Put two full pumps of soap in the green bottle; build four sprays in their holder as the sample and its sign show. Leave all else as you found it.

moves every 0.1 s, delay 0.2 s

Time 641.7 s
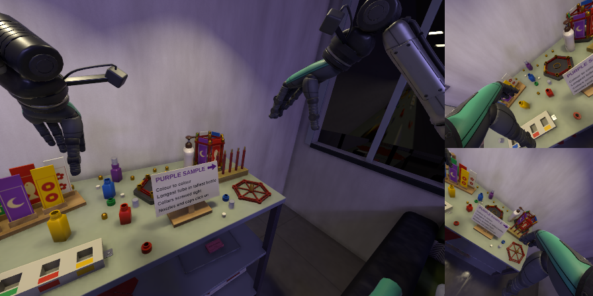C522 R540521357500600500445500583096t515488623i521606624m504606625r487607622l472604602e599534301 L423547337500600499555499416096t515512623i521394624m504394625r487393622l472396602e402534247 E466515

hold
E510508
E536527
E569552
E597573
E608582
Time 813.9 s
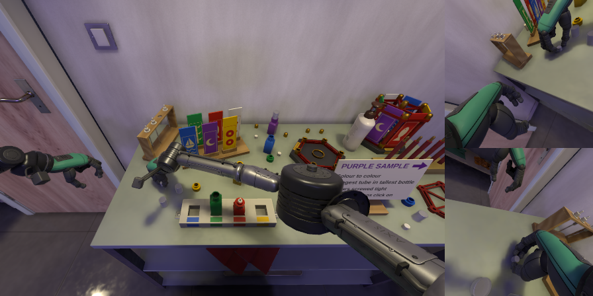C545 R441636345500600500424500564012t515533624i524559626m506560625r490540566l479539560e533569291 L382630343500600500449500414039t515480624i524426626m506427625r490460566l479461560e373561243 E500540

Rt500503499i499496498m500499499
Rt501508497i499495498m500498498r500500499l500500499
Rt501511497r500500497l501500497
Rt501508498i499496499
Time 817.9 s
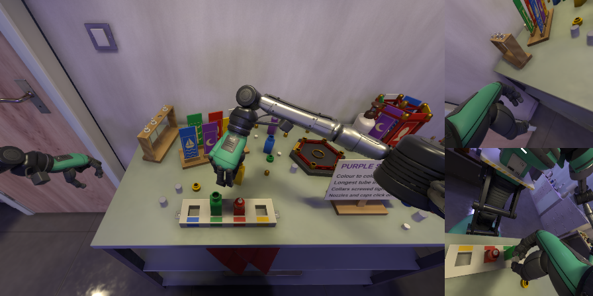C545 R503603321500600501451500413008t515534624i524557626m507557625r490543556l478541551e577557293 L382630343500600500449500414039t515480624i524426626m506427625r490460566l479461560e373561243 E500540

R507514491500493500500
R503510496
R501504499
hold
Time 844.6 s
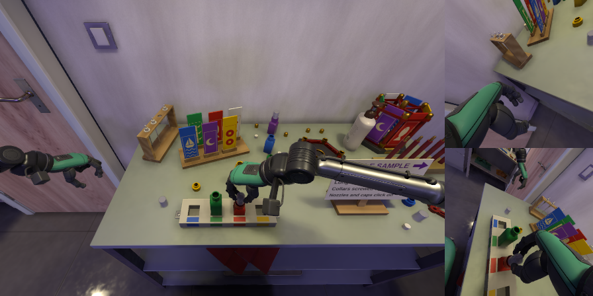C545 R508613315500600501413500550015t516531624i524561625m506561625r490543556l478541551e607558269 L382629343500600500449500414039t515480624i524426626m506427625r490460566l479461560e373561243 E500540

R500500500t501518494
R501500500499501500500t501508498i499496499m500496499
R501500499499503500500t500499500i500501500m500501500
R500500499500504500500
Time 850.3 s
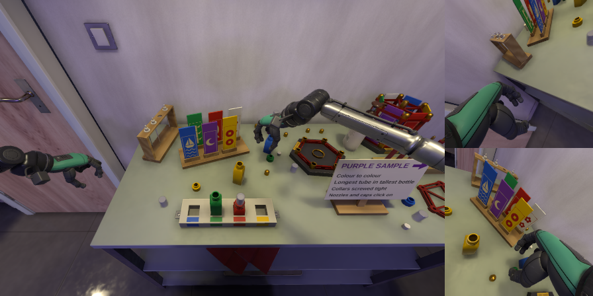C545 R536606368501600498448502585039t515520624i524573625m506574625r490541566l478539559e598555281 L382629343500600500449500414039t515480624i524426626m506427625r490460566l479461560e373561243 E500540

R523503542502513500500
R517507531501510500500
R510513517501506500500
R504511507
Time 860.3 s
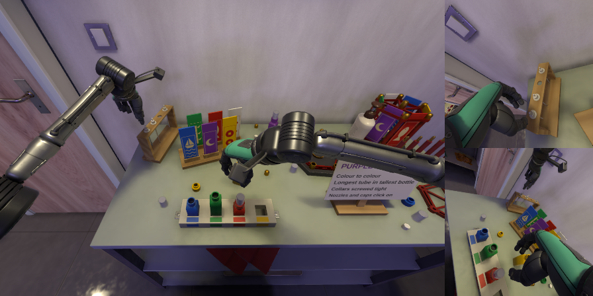C545 R510594320499600500438499579038t515520625i524573626m506574625r490541566l479539559e606553272 L426594383500600500549500413026t515474625i524433625m506433626r490460566l478460559e404566285 E500540

R553503508500506500500
R554505508500506500500
R553508508500505499500
R550510508500505499500
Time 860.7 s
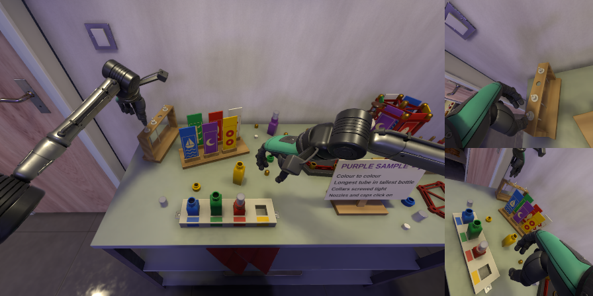C545 R533595323499600501445499584038t515520625i524573626m506574625r490541566l479539559e618547256 L426595383500600500550500413026t515474625i524433625m506433626r490460566l478460559e405566285 E500540

R540510506500504500500
R529508504500503500500
R515504502
R505501501
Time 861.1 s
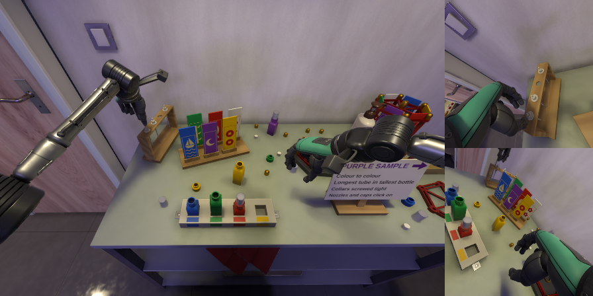C545 R549598326500600501450499586038t515520625i524573626m506574625r490541566l479539559e622543246 L426594383500600500550500413026t515474625i524433625m506433626r490460566l478460559e405566285 E500540

R500500500
hold
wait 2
L500507499t500497499m500502499
L499515499t500493499i500502500m500504499r500500499l501500499
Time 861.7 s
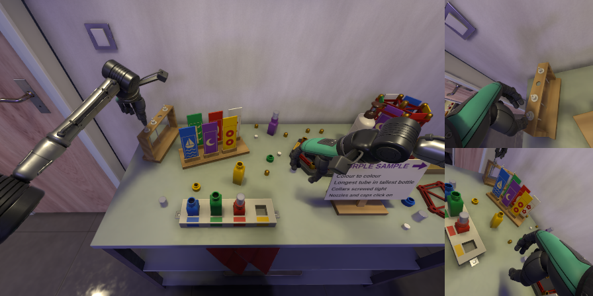C545 R552599326500600501450500587038t515520625i524573626m506574625r490541566l479539559e622542244 L426595383500600500550500413026t515474625i524433625m506433626r490460566l478460559e405566285 E500540

L499517500t500498500i500499500m500501500r500500501l501501500
L500515500t500496499i500502499m500502499r500500499l500500499
L500514499t500502500i500501500m500500501r500500501l500500501
L500512500
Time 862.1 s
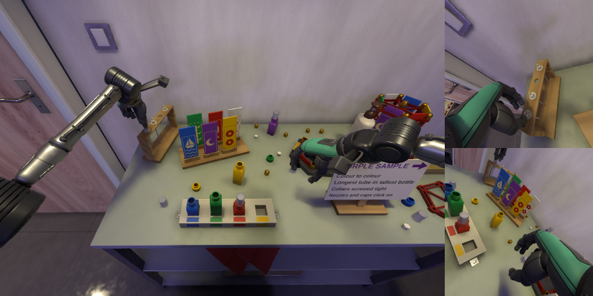C545 R552599326500600501450500587038t515520625i524573626m506574625r490541566l479539559e622542244 L426600383500600500550500413020t515470624i524433625m506435625r490460566l479461559e405569284 E500540

L500507500
Lt500501501
hold
Lm500500499
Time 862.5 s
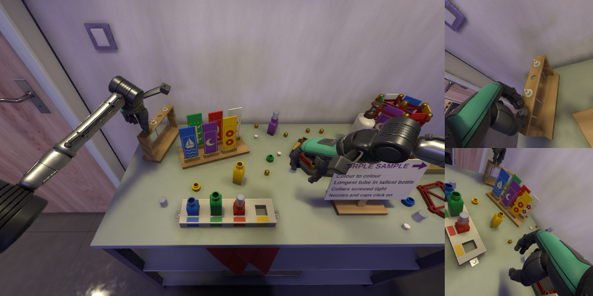C545 R552599326500600501450500587038t515520625i524573626m506574625r490541566l479539559e622542244 L426604383500600500550500413021t515471624i524435625m506435626r490460566l479461560e405570283 E500540

Lt500498500i500502500m500504499
Lt500495500i500504500m500506500
Lt500495500i500504500m500505500
Lt500495500i500504500m500505500
Lt500495500i500504500m500505500
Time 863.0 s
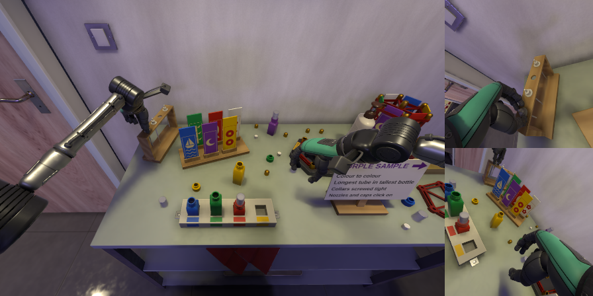C545 R552599326500600501450499587038t515520625i524573626m506574625r490541566l479539559e622542244 L426604383500600500550500413014t515468625i524438625m506440625r490460566l479461560e405570284 E500540

Lt500494500i500504500m500501500
Lt500499499i500505500m500500499
Li500505500
Li500503500
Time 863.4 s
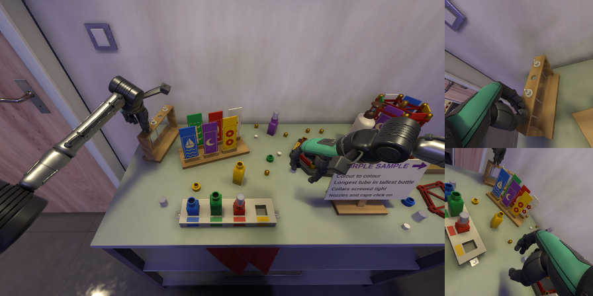C545 R552599326500600501450499587038t515520625i524573626m506574625r490541566l479539559e622542244 L426604383500600500550500413009t515466625i524442625m506441626r490460566l479461560e405570284 E500540

Lt501491498i500501499m500503499r500500499l500500499
Lt501487498i499501499m500504499r500500497l500500497
Lt501491498i499500499m500503499
Lt501492498i499502499m500505498r500500497
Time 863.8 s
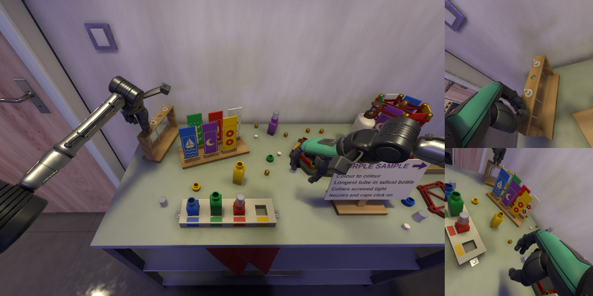C545 R552599326500600501450500587038t515520625i524573626m506574625r490541566l479539559e622542244 L426604383500600500550500413008t515465625i524443625m506441626r490460565l479461559e405570283 E500540

Lr500500497l501499498
Lt502492498i499504499m499507497r500500497l501499498
Lt502491498r500500497l501499498
Lt502490497r500500497l500500498
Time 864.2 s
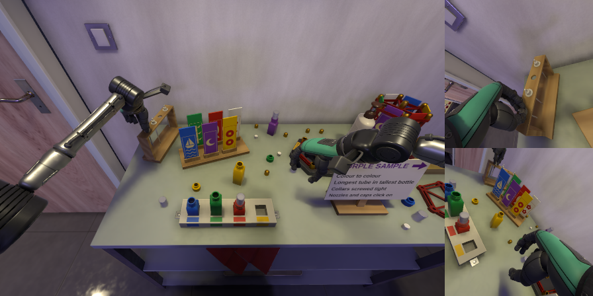C545 R552599326500600501450499587038t515520625i524573626m506574625r490541566l479539559e622542244 L426604383500600500550500413008t515464625i523443625m507440626r490460562l479460556e405570284 E500540

L499498501t502489497m500507497l500500498
L499488501r500499497l500500498
L500477500i500504498l500499498
L500471500t502490497i499506498m500502500e497487506
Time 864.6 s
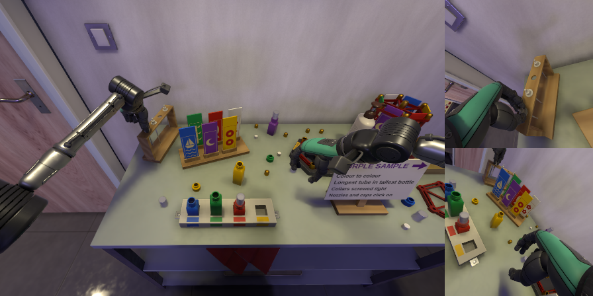C545 R552599326500600501450500587038t515520625i524573626m506574625r490541566l479539559e622542244 L426602383500600500550500413005t515463625i523442626m506444624r490460559l479460553e405569284 E500540

L500469500r499499499l500499498
L500468500m500502499
L500468500499501500500r500499499
L501464499499503500500
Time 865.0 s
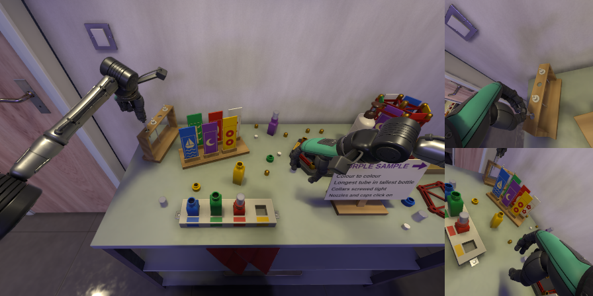C545 R552599326500600501450500587038t515520625i524573626m506574625r490541566l479539559e622542244 L426590383500600500550500413005t515463624i524442626m506444625r490458557l478458551e404564286 E500540

L502462497500505500500
L508473488500511500500
L515489478500516500500
L519500473500518500500
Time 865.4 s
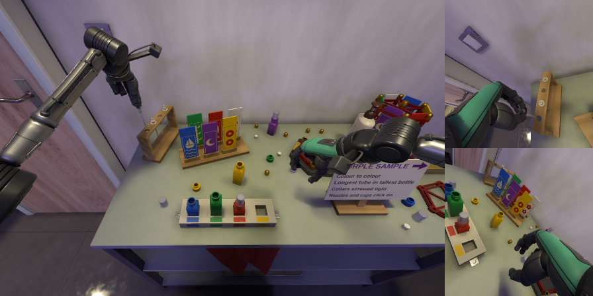C545 R552599326500600500450500587038t515520625i524573626m506574625r490541566l479539559e622542244 L426576382500600500545500410005t515463624i524442626m506444625r490458556l478458551e404560288 E500540

L519503472500518500500i499507497r499499499
L520505472499518500500
L521505473499519499500
L521505472499519499500e485504484
